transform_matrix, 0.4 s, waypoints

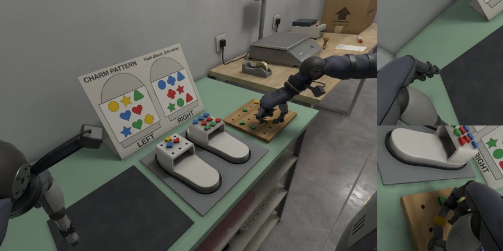R 442 -291 36, 2 2 -100, 71 70 3, 6, tips 18 31 107, 18 61 108, 7 43 66, -10 41 60, -22 41 54. L 482 356 175, 0 0 -100, -100 -2 0, 96, tips 15 12 123, 21 -103 125, 4 -106 126, -13 -107 121, -28 -104 102. Camera 158 303 491, 64 -50 -58, -67 -74 -10
right matrix: -0.702 0.712 0.020 0.442 0.712 0.702 0.017 -0.291 -0.002 0.026 -1.000 0.036; gripper: 0.006; thumb: 0.018 0.031 0.107; index: 0.018 0.061 0.108; middle: 0.007 0.043 0.066; ring: -0.010 0.041 0.060; little: -0.022 0.041 0.054
left matrix: 0.016 -1.000 -0.001 0.482 -1.000 -0.016 -0.002 0.356 0.002 0.001 -1.000 0.175; gripper: 0.096; thumb: 0.015 0.012 0.123; index: 0.021 -0.103 0.125; middle: 0.004 -0.106 0.126; ring: -0.013 -0.107 0.121; little: -0.028 -0.104 0.102

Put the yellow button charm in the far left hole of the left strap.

right matrix: -0.527 0.850 0.021 0.474 0.850 0.527 0.013 -0.222 0.000 0.025 -1.000 0.074; gripper: 0.000; thumb: 0.018 0.034 0.105; index: 0.019 0.057 0.107; middle: 0.007 0.044 0.066; ring: -0.010 0.041 0.059; little: -0.021 0.041 0.054
left matrix: 0.016 -1.000 -0.001 0.482 -1.000 -0.016 -0.002 0.356 0.002 0.002 -1.000 0.175; index: 0.021 -0.105 0.125; middle: 0.004 -0.107 0.126
